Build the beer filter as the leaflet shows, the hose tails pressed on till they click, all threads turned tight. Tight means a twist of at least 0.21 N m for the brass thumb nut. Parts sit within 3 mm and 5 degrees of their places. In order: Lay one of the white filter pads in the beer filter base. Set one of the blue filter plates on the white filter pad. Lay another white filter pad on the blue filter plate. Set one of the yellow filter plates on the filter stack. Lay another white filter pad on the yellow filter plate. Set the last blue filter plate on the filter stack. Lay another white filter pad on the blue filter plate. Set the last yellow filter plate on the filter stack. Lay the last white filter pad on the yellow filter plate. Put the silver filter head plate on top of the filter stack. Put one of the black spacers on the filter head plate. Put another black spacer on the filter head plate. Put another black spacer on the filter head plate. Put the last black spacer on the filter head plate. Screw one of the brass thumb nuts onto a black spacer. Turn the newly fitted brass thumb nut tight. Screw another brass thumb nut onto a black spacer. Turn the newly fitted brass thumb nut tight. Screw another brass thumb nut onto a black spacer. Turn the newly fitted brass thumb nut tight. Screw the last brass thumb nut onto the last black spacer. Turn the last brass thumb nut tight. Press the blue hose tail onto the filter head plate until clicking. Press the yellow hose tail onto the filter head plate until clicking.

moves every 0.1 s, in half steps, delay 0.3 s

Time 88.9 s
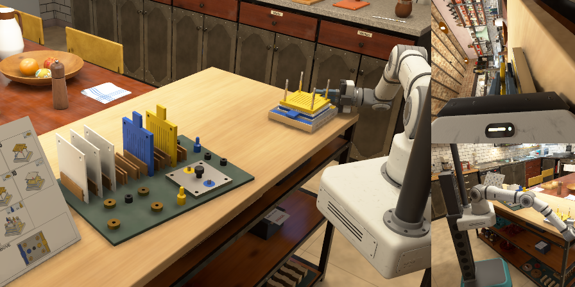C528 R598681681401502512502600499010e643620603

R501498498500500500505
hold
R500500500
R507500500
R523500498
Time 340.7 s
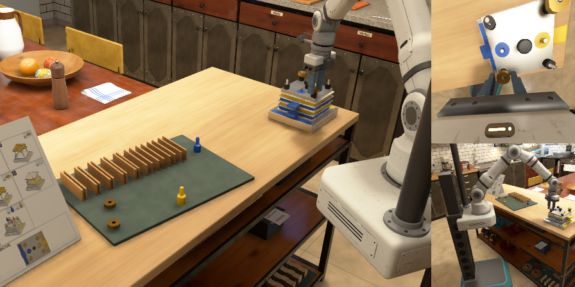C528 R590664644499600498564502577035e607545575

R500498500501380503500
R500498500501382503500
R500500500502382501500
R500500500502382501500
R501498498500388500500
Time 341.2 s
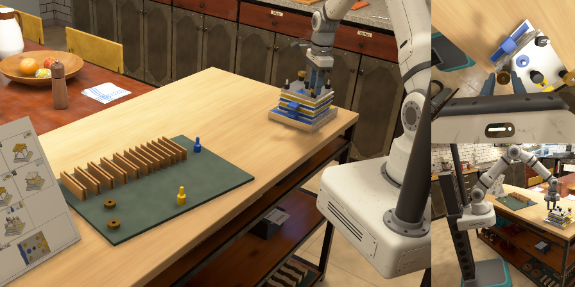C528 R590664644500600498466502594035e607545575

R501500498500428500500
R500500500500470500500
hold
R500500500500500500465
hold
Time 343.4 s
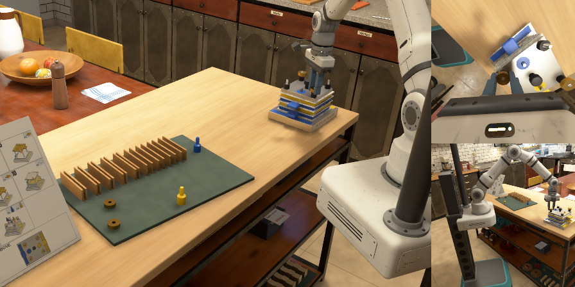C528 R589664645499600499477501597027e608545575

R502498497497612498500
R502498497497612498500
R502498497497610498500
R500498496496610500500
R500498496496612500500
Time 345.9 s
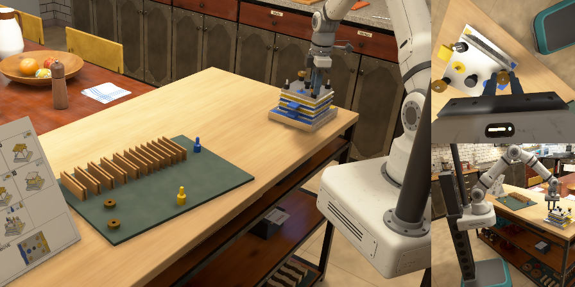C528 R590664645500600498508498400027e607546575

R498498499498546499500
R498496499498532499500
hold
hold
hold
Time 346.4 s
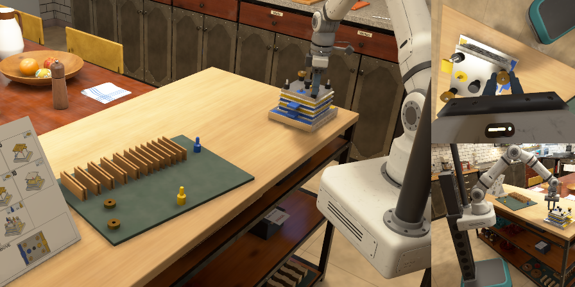C528 R590664645500600498482498402027e607546575

R498496499500524500500
R498496499500538500500
R498496499500534500500
hold
hold
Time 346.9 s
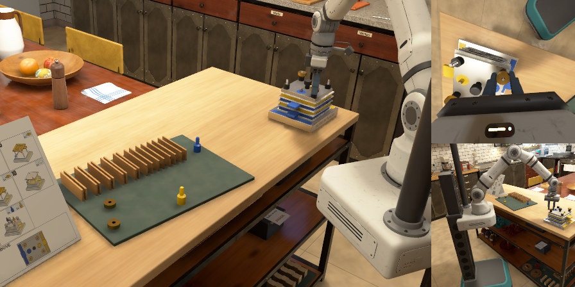C528 R590664645500600498472498404027e607546575

hold
R498496499500504500510
R498496499500504500509
hold
hold
R501494498
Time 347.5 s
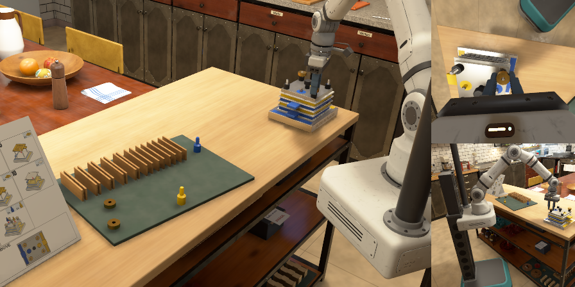C528 R590664645500600498460498408027e607546575

R501480498
R498460496500498500507
R493446493500496500500
R475446479498488499500
R450456459497478498500
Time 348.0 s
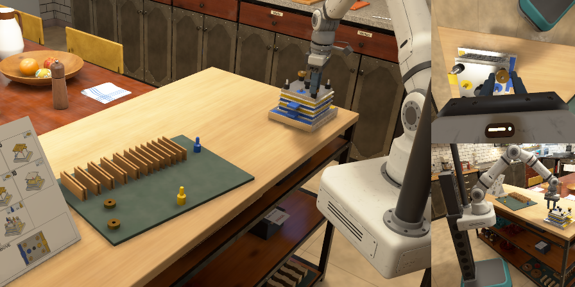C528 R590662644500600498458498409036e607545574

R428470442495468497500
R415484432493464496500
R412494430493462496500
R410502429492462495500
R410504429493464496500
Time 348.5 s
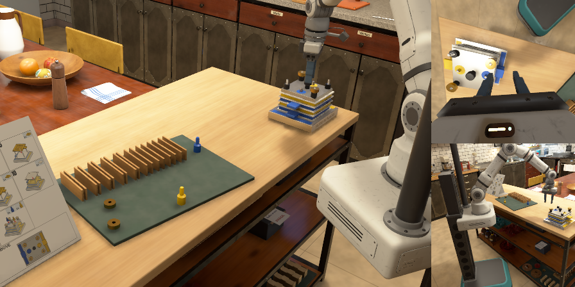C528 R581651637501600497472497404043e604538566

R411508427492466497500
R412508425492466497500
R414510426492466497500
R413510428492466497500
R413512428492466497500
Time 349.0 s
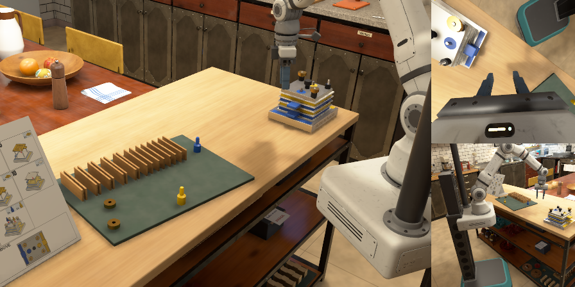C528 R558651619507599492503492400043e593537559

R414512426492466497500
R415514425494466498500
R415512425494468498500
R416514423494468498500
R416516423494468498500
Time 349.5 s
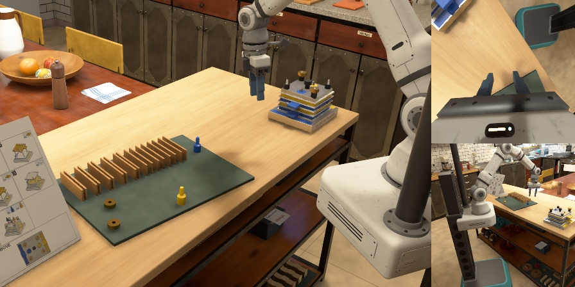C528 R537654601513598489532485407043e580539553

R418516424496468500500
R419516422496470500500
R419518422496470502500
R419520422496470502500
R421520423496470502500
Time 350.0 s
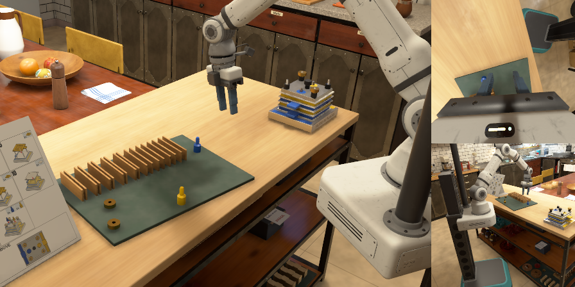C528 R515658582518598489557480420043e566544545

R419520422498470503500
R419522422500470504500
R420524421500470504500
R422526422498472506500
R422528422500472507500
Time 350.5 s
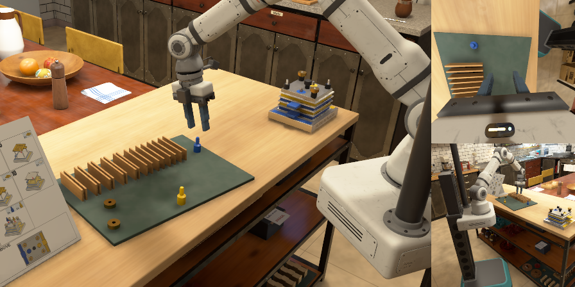C528 R495663562520598491576479439043e554551536

R422528422501472510500
R420530421501472510500
R421532423500474512500
R421534423500474512500
R421534423501474513500
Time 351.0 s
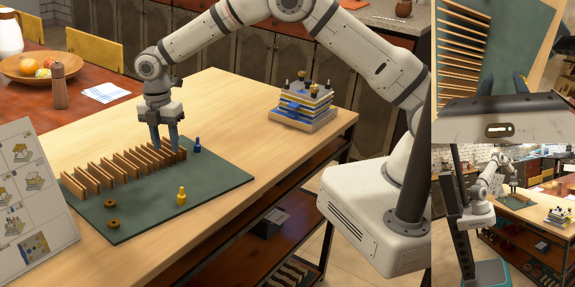C528 R475670542517599496590483460043e542561525

R422534424500476514500
R426534427500478514500
R437530439500480514500
R454522457501486510500
R475512477500492507500
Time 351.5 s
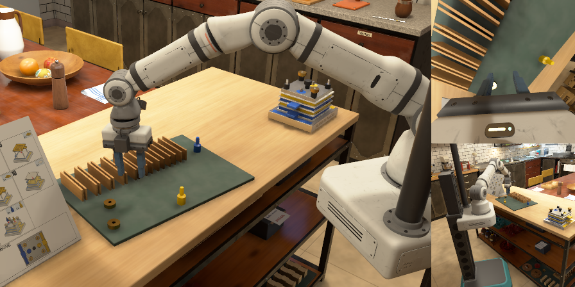C528 R455678523507600500598493482043e533575514

hold
hold
R500498500
hold
hold
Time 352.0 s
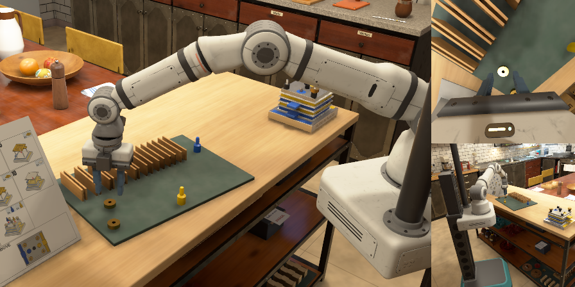C528 R445683513500600500600500492043e530584509

hold
R500502500500496500500
R500508500500490500500
R501516498500482500500
R499524497500476500500
R499528497500474500500
R499530497500476500500
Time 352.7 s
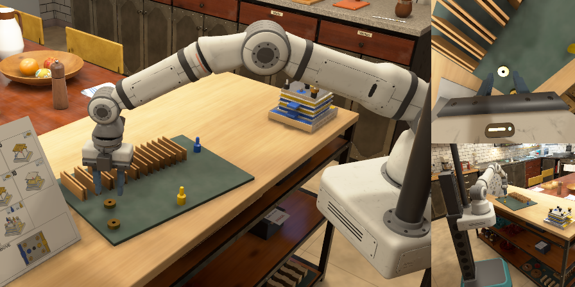C528 R445684513500600500600500495043e529584509

R501528498500484500500
R501526498
R500518500
hold
R500500500500500500500
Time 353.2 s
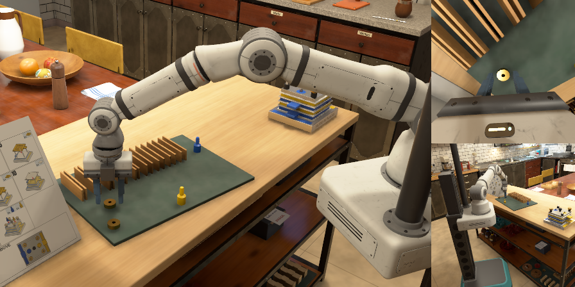C528 R445691512500600500599500515043e528588509

R500498500500500500460
R500500500500500500460
R500500500500500500460
hold
hold
R500498500500500500462
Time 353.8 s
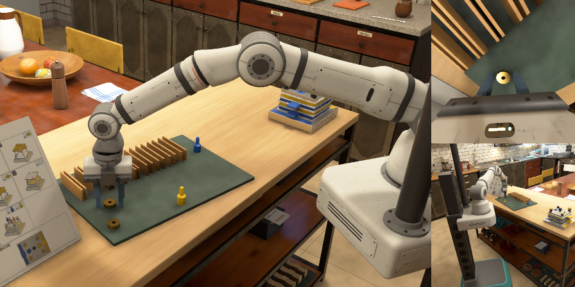C528 R445693512500600500599500515043e528590509

hold
hold
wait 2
R500484500
R503466502500498500500
R515444517501490498500
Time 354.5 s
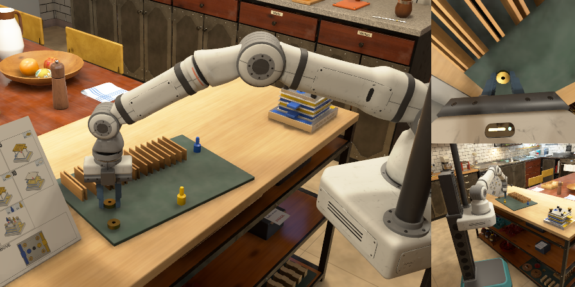C528 R445693512500600500599500515029e528590509

R532434535503478495500
R549432553506468494500
R562440566507462493500
R570448576505460492500
R573454580505460492500
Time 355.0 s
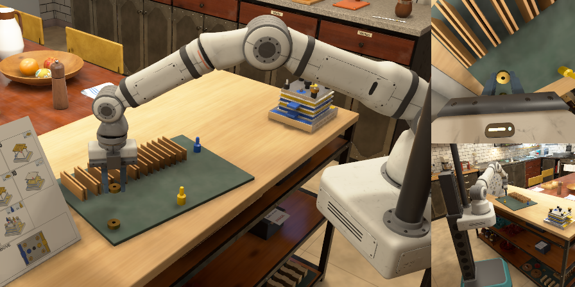C528 R449682517501600501597498525029e530581510

R573458582504460490500
R576460582504460490500
R575464583504460490500
R577466584503460492500
R576468586501460491500
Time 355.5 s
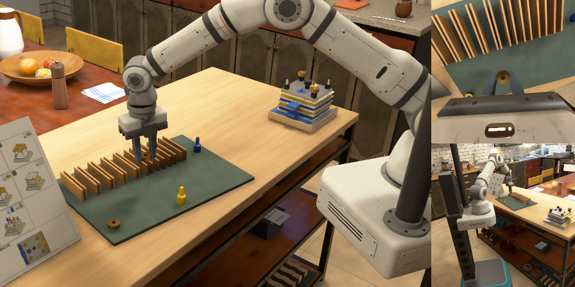C528 R467669536506600507582491557029e540562518

R577470587501460491500
R577474587501460491500
R578474585500460493500
R578476585498460492500
R580476587498460492500
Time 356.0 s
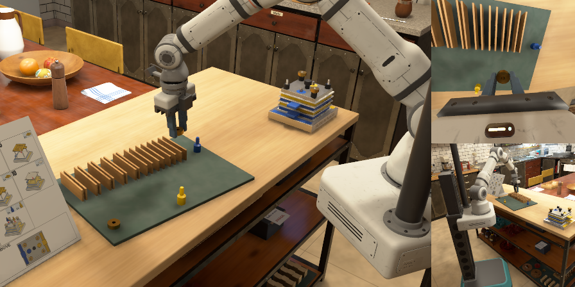C528 R486661558510599510557486581029e552550527

R580480587498462492500
R579480584497462493500
R579482584497462493500
R581482585495462492500
R582484583495462492500
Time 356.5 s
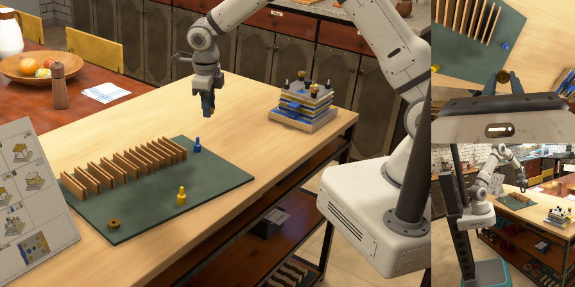C528 R506656579512599512525486596029e564542536

R582486583495462492500
R583488582495462492500
R585488583494464494500
R585488583493464496500
R584490580493466496500
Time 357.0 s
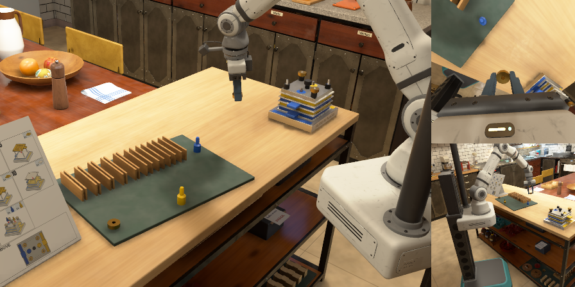C528 R526652600513598511491490599029e575537545

R585492578493466496500
R586492576493466496500
R588494578492466497500
R589494576494468498500
R590498574493468500500
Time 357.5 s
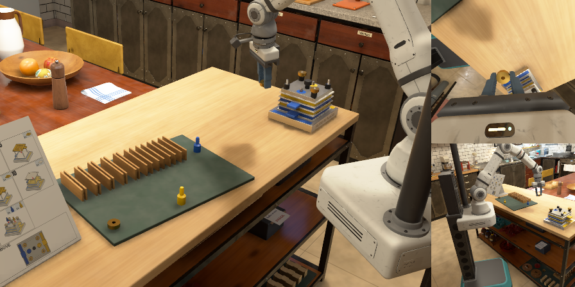C528 R548650621513599509461497592029e585537554

R589498573493468500500
R589500573492470502500
R590500571493470503500
R592502571492470505500
R594504569494472506500
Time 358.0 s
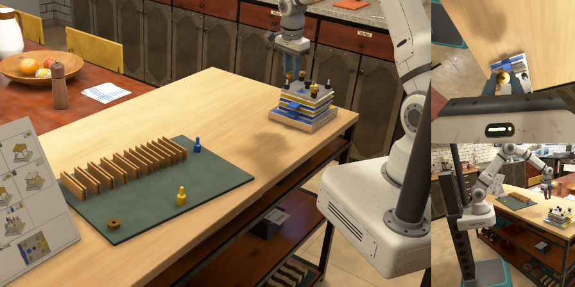C528 R570649640511599505437503578029e596539564

R593510566494474506500
R591514565496474507500
R583522555495476508500
R570530547497480508500
R544534528497486505500
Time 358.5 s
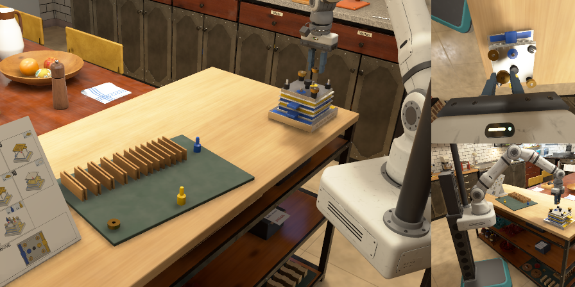C528 R593651657505600501420504560029e607546575

R520532513
R503520502
hold
hold
hold
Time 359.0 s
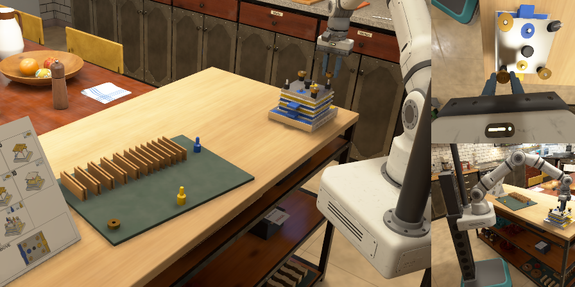C528 R605658666500600498413501549029e615554584

hold
R500500500
R500504500
R500508500
R501510498
R501508498
R500510500
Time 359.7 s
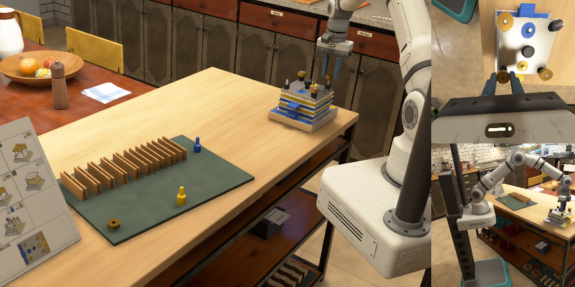C528 R605659666501600498413501550029e615555585

R500510500
R500510500
R501508498
R501506498
R500504500
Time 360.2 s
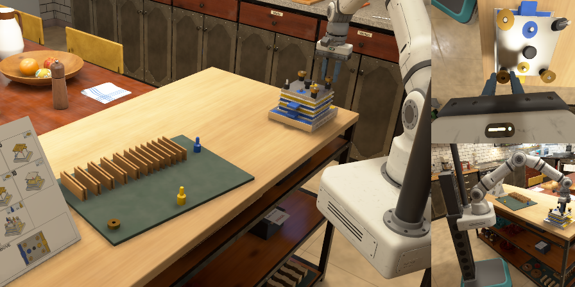C528 R605662666501600498413501550029e615556586

R500504500
hold
hold
R500504500500546500500
R500504500500592500500
R500504500501618498500
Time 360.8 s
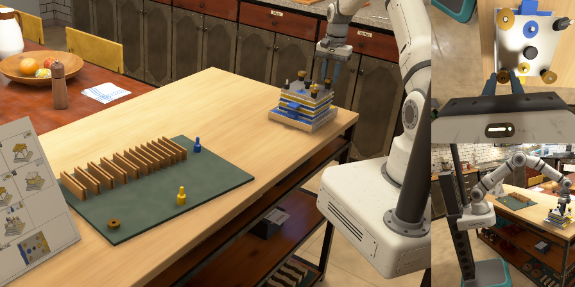C528 R605663665501600498413501550029e615557586

R500504500501620498500
R500504500501620498500
R500504500500620500500
R500504500501620498500
R500504500501620498500
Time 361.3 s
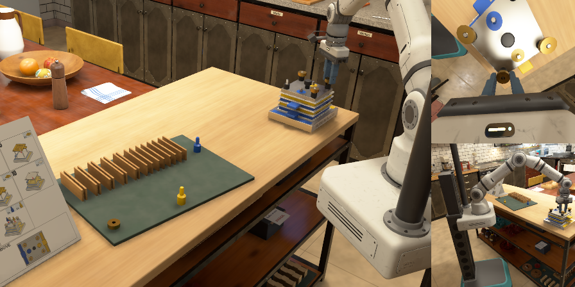C528 R605663665500600498476502597029e615557586

R500504500501620498500
R500504500501620498500
R500504500501620498500
R500502500501620498500
R500502500501622498500
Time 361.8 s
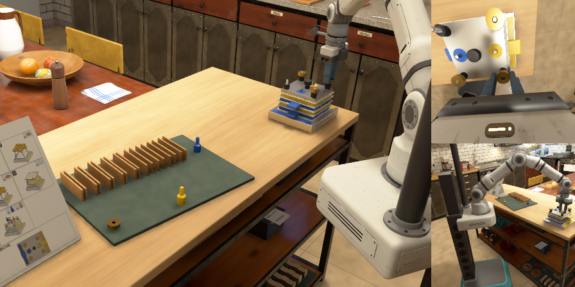C528 R605663665500600498571501571029e615557586

R500502500501622498500
R500502500501620498500
R500502500499618497500
R500502500499618497500
R500502500499620497500
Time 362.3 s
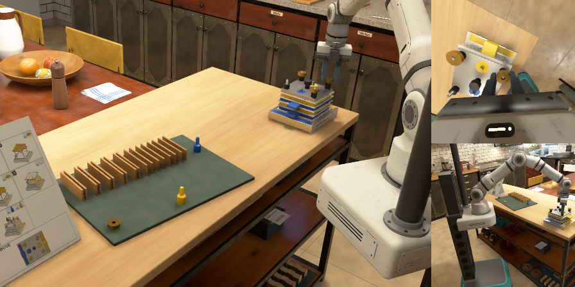C528 R605663665500600498597500474029e615557586

R500502500499620497500
R500502500499620497500
R500502500501618498500
R500502500501618498500
R500502500500620500500
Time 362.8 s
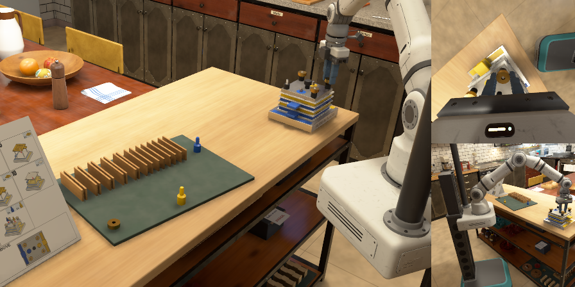C528 R605663665500600499537499407029e615557586

R500502500500620500500
R501502498501620498500
R501502498501612498510
R501502498500574500506
hold
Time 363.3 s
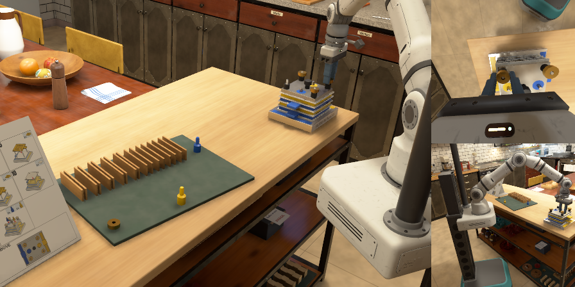C528 R605663665500600499432499427029e615557586

hold
R500498500501498498500
R500500500501484498500
R500500500500464500500
R500502500499430502500
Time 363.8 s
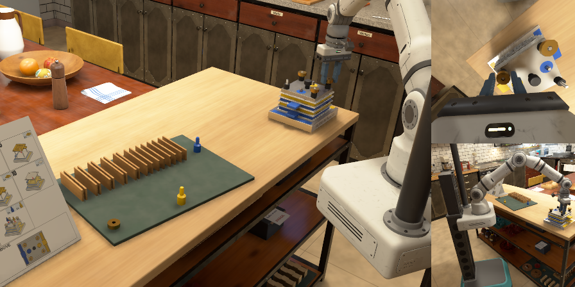C528 R605663665500600498407499462035e615557586

R500500500499402502500
R500500500500384500500
R500498500500380500500
R500500500500380500500
R500500500499380502500
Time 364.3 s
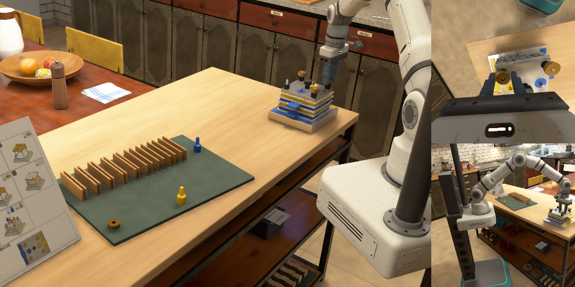C528 R605664665500600498432499427035e615557586

R500500500499380502500
R500498500500382500500
R500500500500382500500
R500500500500380500500
R501500498499380502500
